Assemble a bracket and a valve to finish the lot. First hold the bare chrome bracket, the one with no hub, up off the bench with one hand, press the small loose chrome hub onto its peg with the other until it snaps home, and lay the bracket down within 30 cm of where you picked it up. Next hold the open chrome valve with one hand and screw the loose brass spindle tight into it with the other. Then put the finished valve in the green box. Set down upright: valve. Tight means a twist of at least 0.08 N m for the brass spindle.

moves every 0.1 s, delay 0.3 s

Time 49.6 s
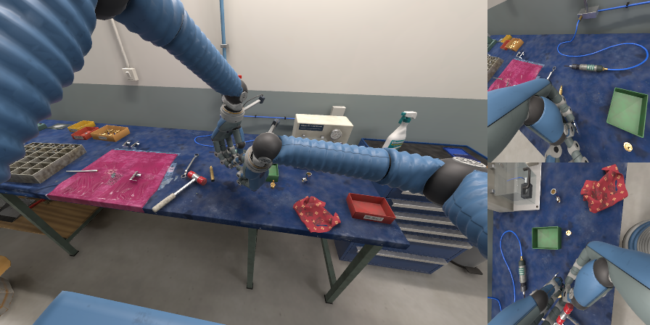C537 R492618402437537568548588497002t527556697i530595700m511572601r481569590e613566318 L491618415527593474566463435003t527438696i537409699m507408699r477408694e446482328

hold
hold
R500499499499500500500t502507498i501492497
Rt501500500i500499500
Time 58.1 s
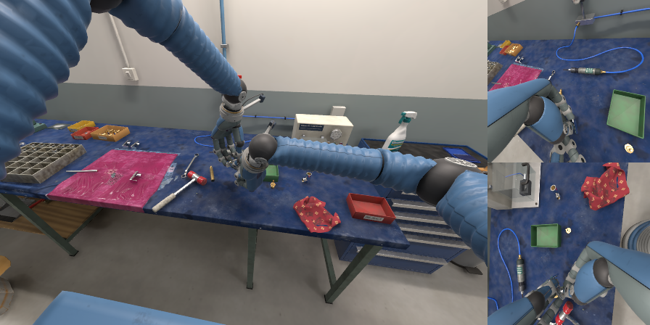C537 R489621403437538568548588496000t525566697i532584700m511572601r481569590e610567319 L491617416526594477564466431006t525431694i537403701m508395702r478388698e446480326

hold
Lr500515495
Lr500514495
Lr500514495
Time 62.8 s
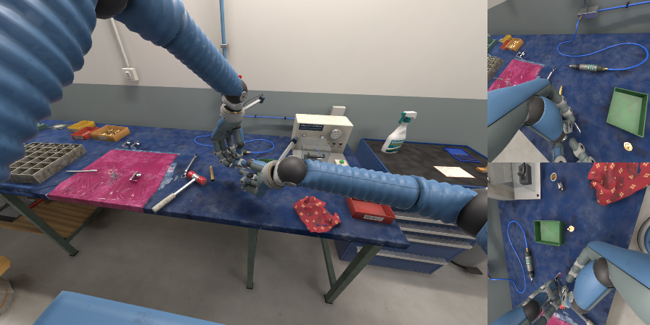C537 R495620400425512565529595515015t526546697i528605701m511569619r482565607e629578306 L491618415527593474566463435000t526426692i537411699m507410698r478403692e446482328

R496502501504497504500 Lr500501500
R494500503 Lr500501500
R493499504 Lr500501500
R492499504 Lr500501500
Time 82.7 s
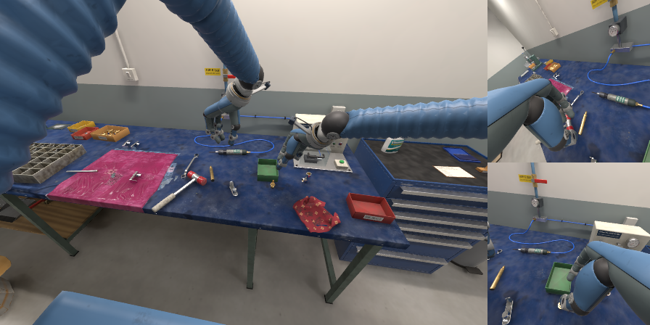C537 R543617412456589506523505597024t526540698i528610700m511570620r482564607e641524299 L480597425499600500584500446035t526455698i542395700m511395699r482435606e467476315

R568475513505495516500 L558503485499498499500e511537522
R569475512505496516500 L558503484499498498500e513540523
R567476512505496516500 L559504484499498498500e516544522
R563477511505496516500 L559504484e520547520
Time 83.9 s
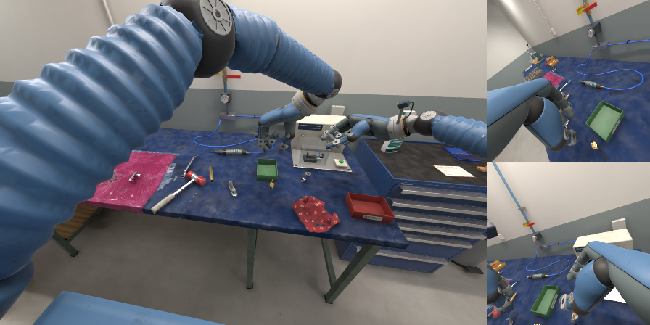C537 R593598422421562505506500600024t526540698i528610700m511570620r482564607e661554277 L533601412499600500587501451035t526455698i542395700m511395699r482435606e481503325

hold
hold
hold
hold
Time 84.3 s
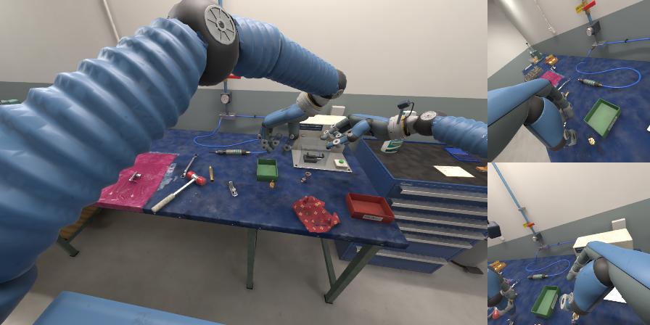C537 R593598422421562505507500600024t526540698i528610700m511570620r482564607e662554277 L535601411500600499588500452035t526456698i542395700m511395699r482435606e481504326

hold
R496498499
R495498499
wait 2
R498497499
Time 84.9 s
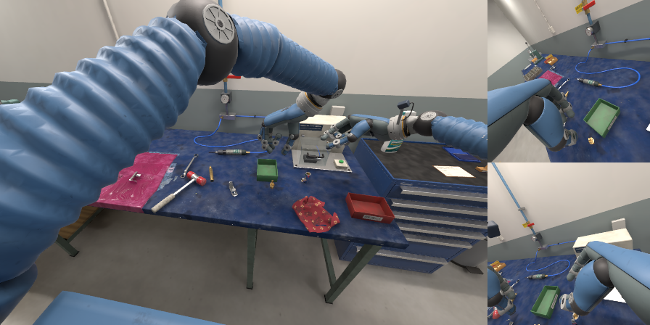C537 R593598422421562505507500600024t526540698i528610700m511570620r482564607e661554277 L535601411500600499588500452035t526456698i542395700m511395699r482435606e481504326

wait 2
R499499499 L498499498
R499503499e494510508 L498503498e508521502
R498510499e495517508 L498510498e508527502
R498518498e495526507 L498519498e508536502
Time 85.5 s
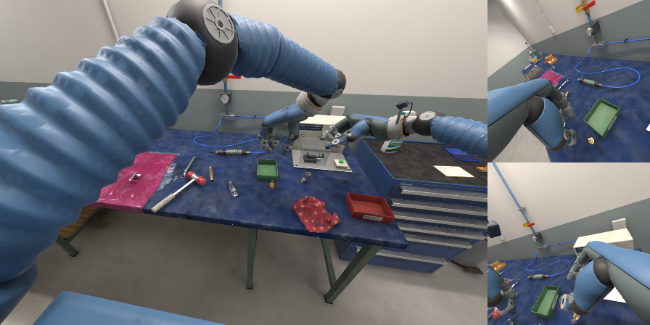C537 R592598422421562505507500600024t526540698i528610700m511570620r482564607e661554278 L535601411500600499588500452035t526456698i542395700m511395699r482435606e481504326

R498526498e495533507 L498527499e508542503
R499531499e495536507 L498532499e508545503
R499533499e494537507 L498533499e508546503
R499530499e494536508 L498531499e508545503
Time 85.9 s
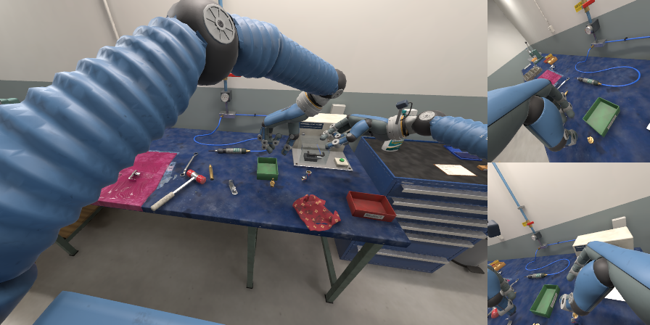C537 R592598422422562505507500600024t526540698i528610700m511570620r482564607e661554278 L535601411500600499588500452035t526456698i542395700m511395699r482435606e481504326

R498527498e495533507 L498527498e507543502
R498525498e495533507 L498526498e507543502
R498525498e495533507 L498526498e507543502
R499526499e495533507 L498527498e507543502
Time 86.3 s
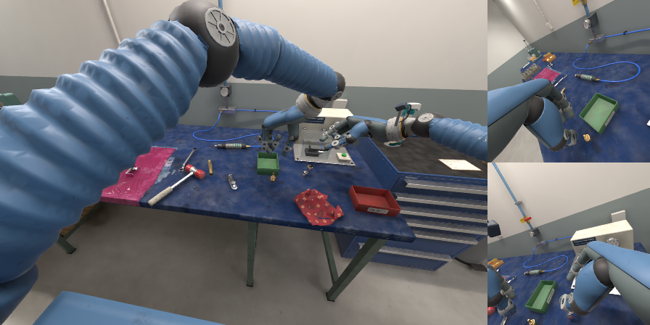C537 R592600422421562505506500600024t526540698i528610700m511570620r482564607e661555278 L535603412500600499588500452035t526456698i542395700m511395699r482435606e481505326

R499526499e494533508 L498527499e507543502
R499526499e494533508 L498527499e507543502
R498526499e495533507 L498526499e507543502
R498527499e495533507 L498527498e507543502
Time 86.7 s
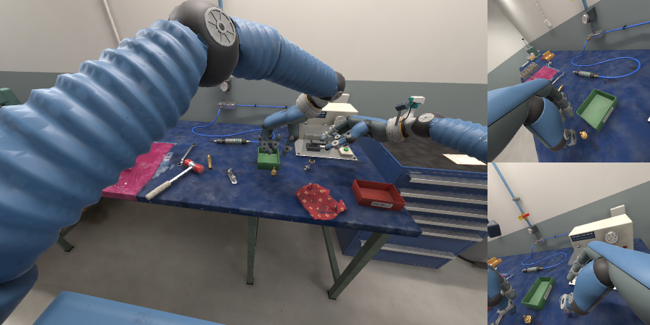C537 R593600422422562505507500600024t526540698i528610700m511570620r482564607e661555278 L535603412500600499588500452035t526456698i542395700m511395699r482435606e481505326

R498526499e495533507 L498526498e507543502
R499522499e495532507 L498523498e506542502
R499516499e495526507 L498517499e506537502
hold
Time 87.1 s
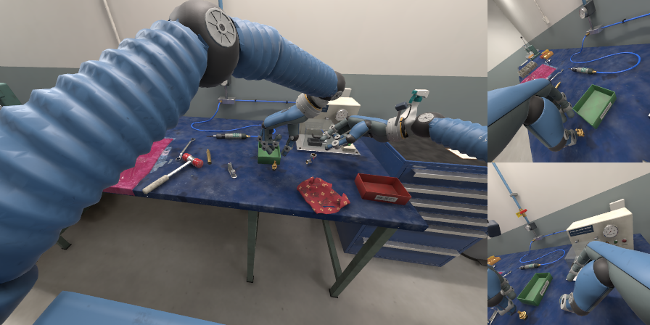C537 R592600422421562505507500600024t526540698i528610700m511570620r482564607e661554278 L535603412500600499588500452035t526456698i542395700m511395699r482435606e481505326

L498502499
hold
hold
hold
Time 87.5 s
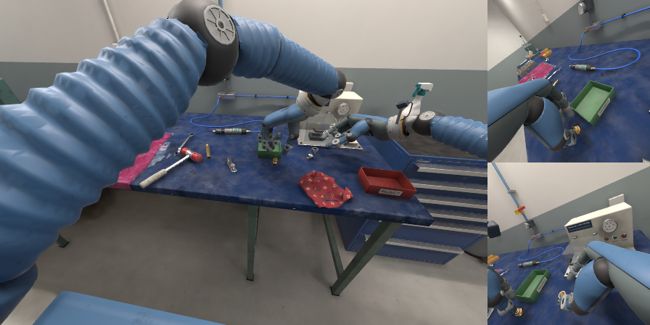C537 R592598422421561505507500600024t526540698i528610700m511570620r482564607e661554278 L535601412500600499588500452035t526456698i542395700m511395699r482435606e481504326

hold
hold
R497501499 L498501498
R495504499 L497503498501500500500
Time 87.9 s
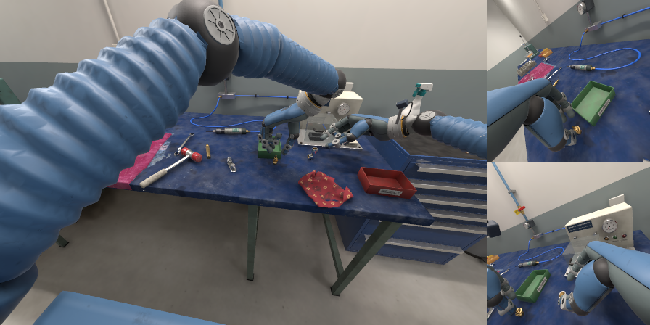C537 R593598423421562505507500600024t526540698i528610700m511570620r482564607e661554278 L535601412500600499588500452035t526456698i542395700m511395699r482435606e481504326

R492512499 L496508499
R489518499 L495512499
R486524500 L494515499
R484526500e491522509 L495516499
R484525500500501500500e491525508 L496516499
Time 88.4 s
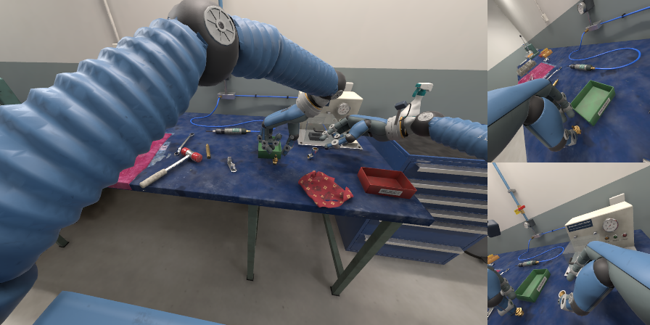C537 R591600423422562505506500600024t526540698i528610700m511570620r482564607e661555279 L535603412500600500588500452035t526456698i542395700m511395699r482435606e481505326

R485523500 L497514499
R486518499 L498513498
R488514499 L498511498
R491509499 L498508498
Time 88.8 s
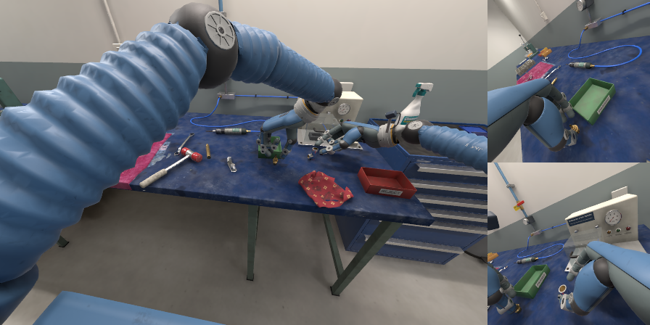C537 R587609423421562505507500600024t526540698i528610700m511570620r482564607e660560280 L534608412500600500587500452035t526456698i542395700m511395699r482435606e481506327

R494506499 L498505499
hold
hold
hold
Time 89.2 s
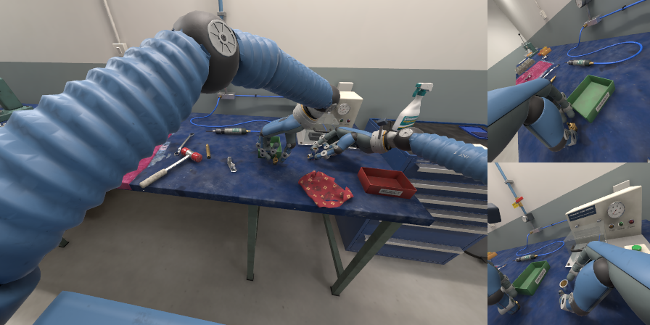C537 R584614423421562506507500600024t526540698i528610700m511570620r482564607e659563280 L533612412500600500588500452035t526456698i542395700m511395699r482435606e481508328

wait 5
Rt500505500i500495500 Lt500494500i500505500m500504500
hold
Rt500505500i500495500 Lt500495500i500505500m500504500
Rt500504500i500495500 Lt500496500i500505500m500504500
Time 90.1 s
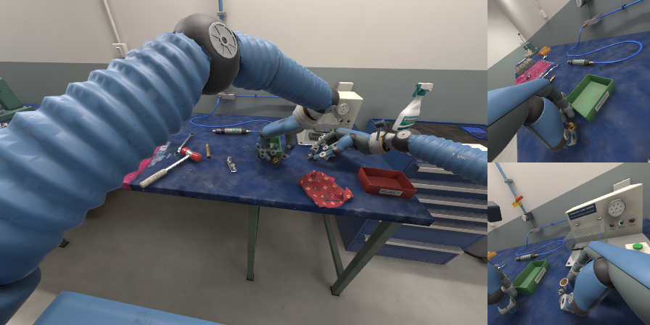C537 R584615423421562506507500600024t526540698i528610700m511570620r482564607e659563280 L534613412500600500588500452034t526455698i542395700m511395699r482435606e481508328

Rt500504500i500495500 Lt500496500i500505500m500504500
Rt500504500i500495500 Lt500496500i500505500m500504500
Rt500504500i501495500 Lt500496500i500505500m500504500
R499498499t500499500i501495500 Lt500501500i500506500m500504500
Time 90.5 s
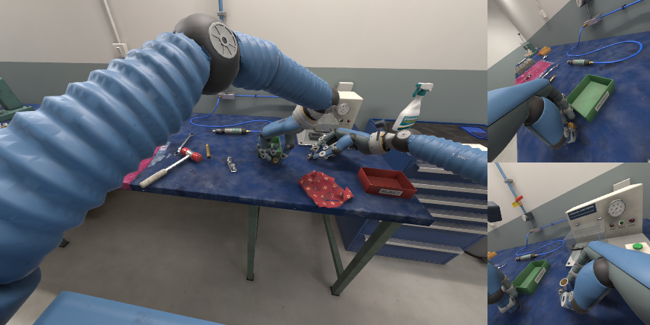C537 R584614423421562506507500600014t526546698i528603700m511570620r482564607e659563280 L534613412500600500588500452021t526448698i542402700m511401699r482435606e481508328

Rt500501500i500499500 Lt500501500i500506500m500504500
R499498499t501508498i501493498m500500498r500500498 Li500506500m500504500
Rt502516496i502487496m500499495r500500495 Li500506500m500504501
Rt502520494i503482494m500499495 Li500501499m500505500
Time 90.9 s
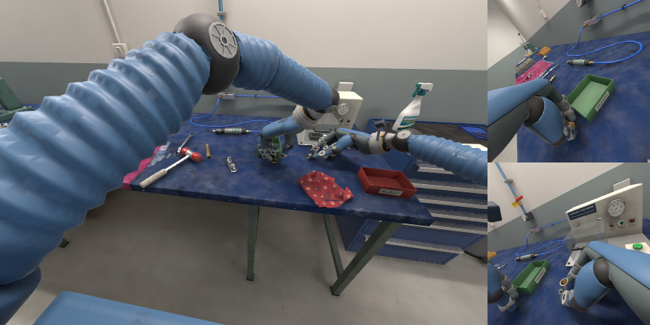C537 R584614423421562506507500600010t526548698i529598700m511570620r482564607e659563280 L534612412500600500588500452013t526446698i542409700m511406699r482435606e481508328

Rm500500495r500500495 Lm500505500
Ri503481494m500500495r500500495 Lt500497499i500503499m500501499
Rm500500495r500501495 Lt501490498i499506499m500502498r500500498
Rm500500495r500501496 Lt501484496i498509498m500506497r500500495
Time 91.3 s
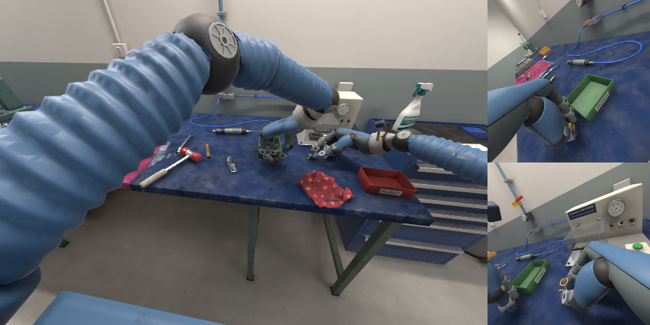C537 R584615423421562506507500600006t526551697i529597700m511569615r482565602e659563280 L534613412500600500588500452009t526447698i542413700m511412700r482435606e481508328

Rm500500495r500501496 Lt501483495i498509497m500507497
Rm500500495r500501496 Lt501488496i498507497m499506497r500500495
Rt503518495m500500495r500501496 Lr500500495
Lr500499495
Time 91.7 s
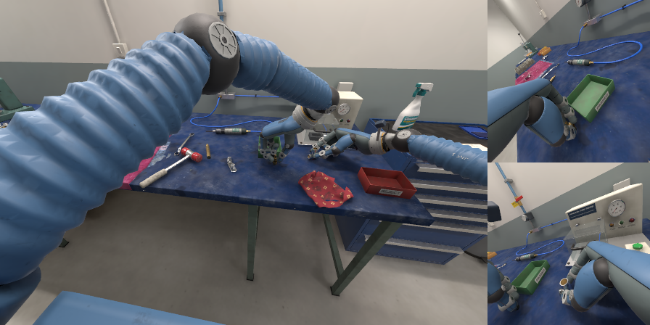C537 R584615423421562506507500600006t526551697i530597700m511570608r482566596e659563280 L533612412500600500588500452004t526444698i542415700m511412699r482435603e481508328

Rm500502497r500502498 Lm500505498r500499496
Lr500499496
Lr500499496
hold
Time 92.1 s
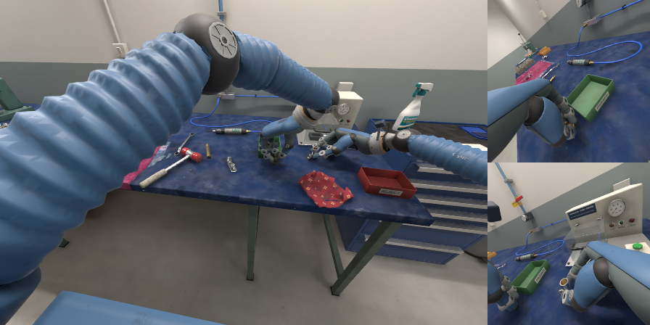C537 R584615423421562506507500600006t526551697i530597700m511570603r482567591e659563280 L534612412500600500588500452004t526444697i541416699m510413699r482434596e481508328

Lr500498497
hold
hold
hold
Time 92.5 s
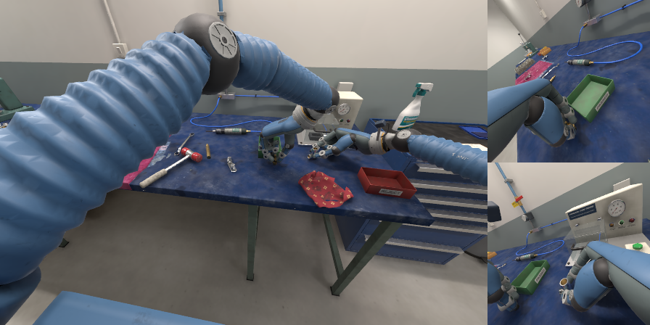C537 R584615423421562506507500600007t526551697i530597700m511572601r482568590e659563280 L533612412500600500588500452004t526444697i541416699m511413699r482433592e481508328

hold
L497499499
L496499499
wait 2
Lt501487496i498508497m500506497r500499500
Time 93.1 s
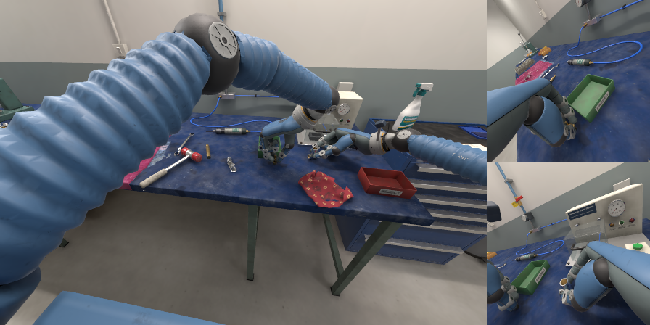C537 R584615423421562506507500600007t526551697i530597700m511572601r482568590e659563280 L533612412500600500588500452004t526444697i541416699m511413699r482432590e481508328

Lt501485496m500507497
Lt501483495i498509497
hold
L498494498m499508496
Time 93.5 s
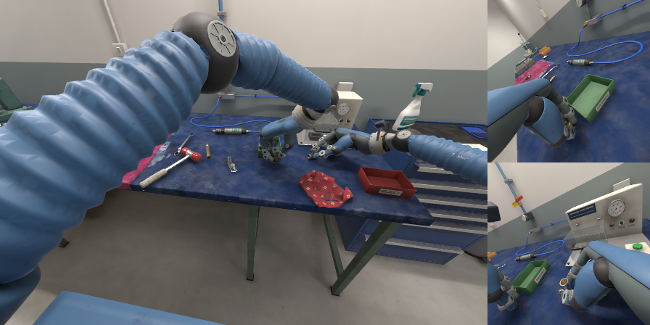C537 R584615423421562506507500600007t526551697i530597700m511572601r482568590e659563280 L533612412500600500588500452003t526444697i541416699m511413699r482431590e481508328

L498488498
R499495499 L498473499t501485496e502503500
R499492498t504518495 L499459499t501489497i498506497m500505497r500500499e501497497
R498485498 L498447499e501493496
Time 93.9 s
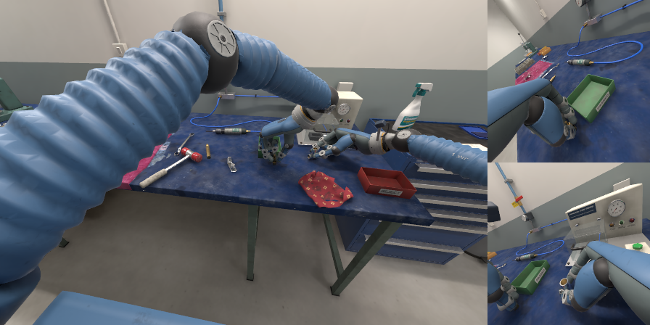C537 R584615423421562506507500600007t526551697i530597700m511572601r482568590e659563280 L533612412500600500588500452003t526443697i542416700m511413699r482431590e481507328

R496479497 L497442497500499500500i499506498e503491494
R488477495 L494446495500495500500i499507498m500506498e505496495
R478479492 L490455492500491500500t501486496i498508497m500507497
R465485488 L485468489500485500500t502484495i498509496m499508496
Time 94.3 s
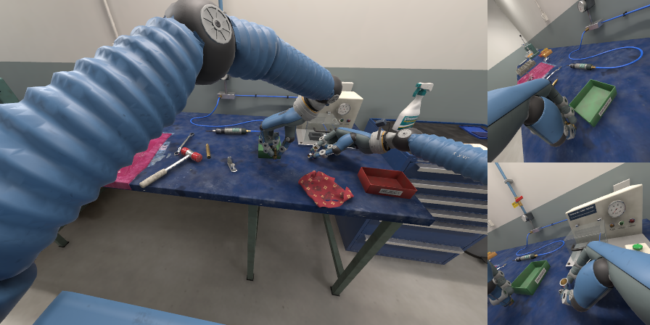C537 R584613423421562506507500600007t527551697i530597700m511572601r482568590e659561280 L533600412500600501588500452004t526443697i541416699m511412699r482431590e479501326

R454490484 L481479485499480500500t502483495
R446495481 L478485484500477500500m499508496
R443497479 L477489482499475500500i497507497
R442498479500499500500 L480491484500478501500
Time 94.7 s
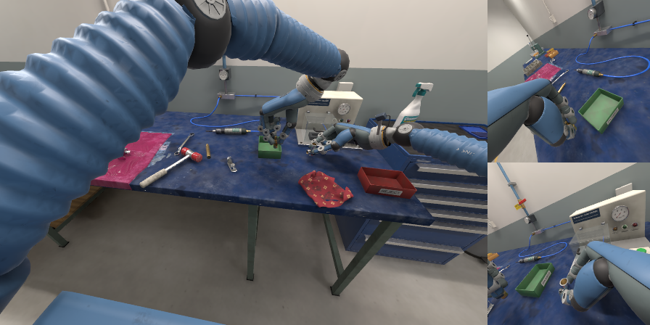C537 R577607421422562506508500600007t527551697i530597700m511572601r482568590e660557280 L530587410500600501592500461002t526443697i542417699m511412699r482431589e479497324

R441499478 L483493487499482501500
R441499478e488477518 L488495491499488501500
R441499478
R444498479
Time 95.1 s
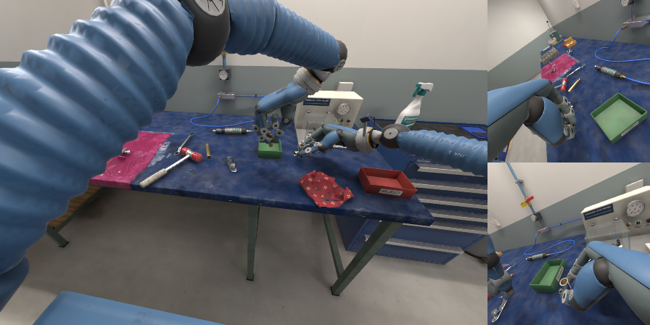C537 R561607415422562506508500600007t527551697i530597700m511572601r482568590e660551281 L524583405500600501599500485002t526443697i541417699m510412699r482431589e479497324

R447498479
R451500480e481477520 L498501498
R455501482e485498517 L498504498t501490497i499506498m500506497
R459504484e490518513 L498508498
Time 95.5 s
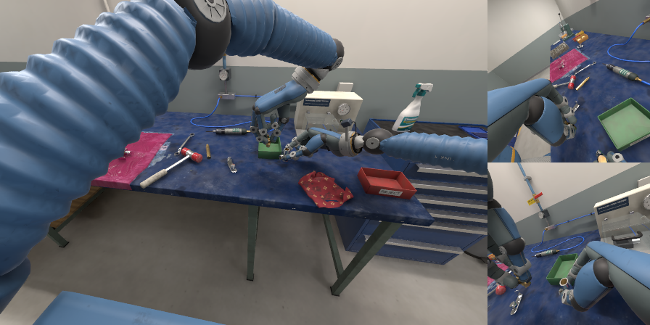C537 R543608409421561506507500600007t527551697i530597700m511572601r482568590e656540287 L523583404500600500600500493002t526443697i541417699m510412699r482431589e479498324

R467509487 L498513498
R476513489 L498518499e504520509
R485514493 L498521499
R492513495 L498522499
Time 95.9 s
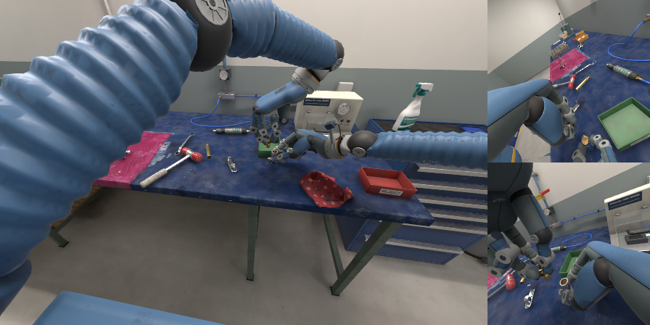C537 R531607405422562506507500600007t527551697i530597700m511572601r482568590e653541290 L523584404499600500600501493002t526443697i542417699m510412699r482431589e479499325

R495511497 L498520498
R498509497 L498516498
R498505498 L498511498t501488497i498506498m500507497
R498503498 L498506498t502486496i498507498m500508497
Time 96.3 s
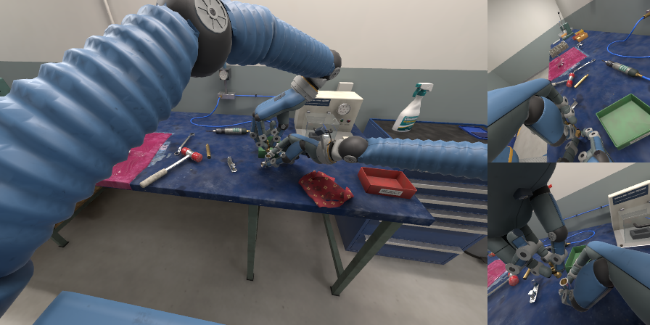C537 R526613403422562505507500600007t527551697i530597700m511572601r482568590e652546291 L523591404499600500600501493002t526443697i542417699m510412699r482431589e479502326

Lt501490497i498505498m500506497
hold
R498500498
hold
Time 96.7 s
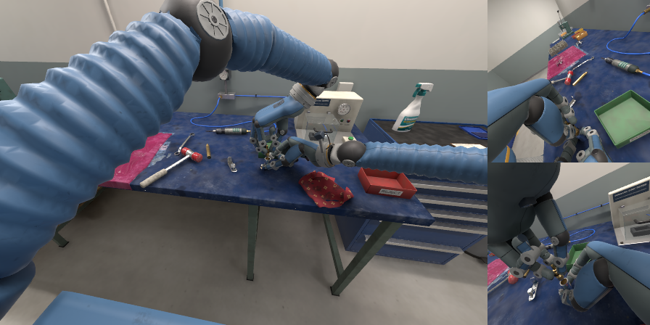C537 R526615403421562505507500600007t527551697i530597700m511572601r482568590e652547291 L523596404499600500600501493002t526443697i542417699m511412700r482431589e479503327

hold
L499499499
L499499499500501501500
L501500499499502502500
L502500498498504503500
L503501498498504503500
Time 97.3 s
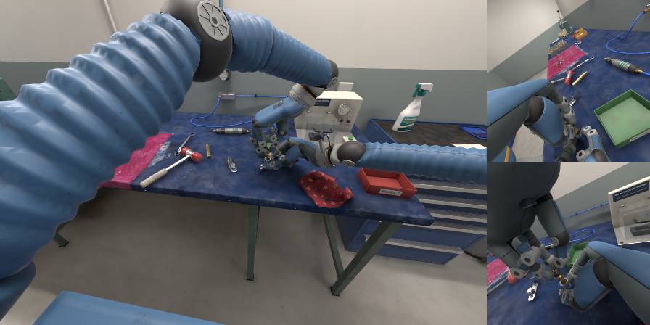C537 R526615403421562505507500600007t527551697i530597700m511572601r482568590e652547291 L523596404499600500600501493003t526443697i541417699m511412699r482431589e479503327

L502501499498505503500
L501502499
L500501499499503502500
hold
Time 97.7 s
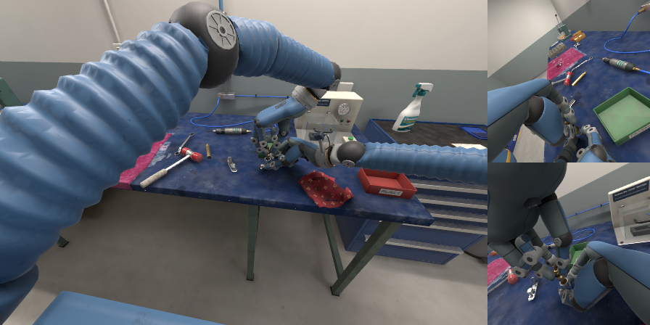C537 R526615403421562505507500600007t527551697i530597700m511572601r482568590e652548291 L524596404496600498599504489003t526443697i541417699m511412699r482431589e482506327

hold
hold
hold
hold
